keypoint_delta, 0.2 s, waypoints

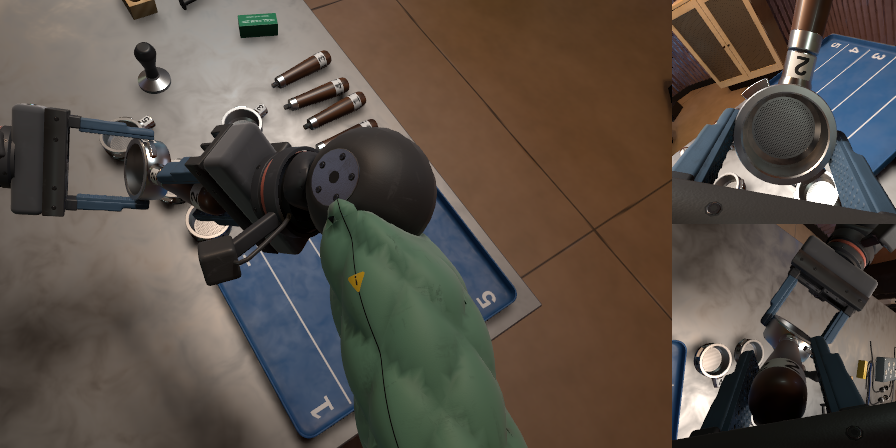R -96 408 217, -72 63 30, -54 -78 32, 42. L -174 485 285, 94 32 15, -8 59 -80, 69. Camera 708, 10 90 42, 99 -11 0

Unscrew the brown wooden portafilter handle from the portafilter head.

R505510492465471495512479539 L500500500501493508499505493
